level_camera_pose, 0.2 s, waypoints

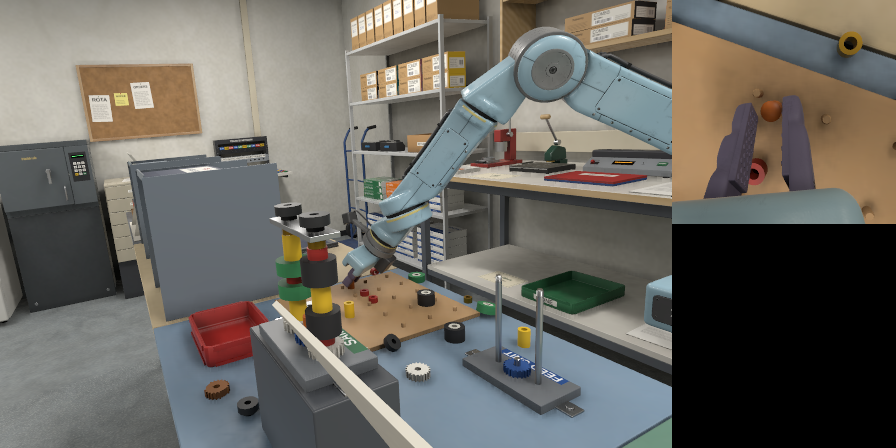R 16 313 891, -53 77 35, 55 0 84, 21. Camera 344, -2 22 98, 100 8 0
R504578473447577535555500584021

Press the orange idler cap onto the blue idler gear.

R504578473447577535555500583000
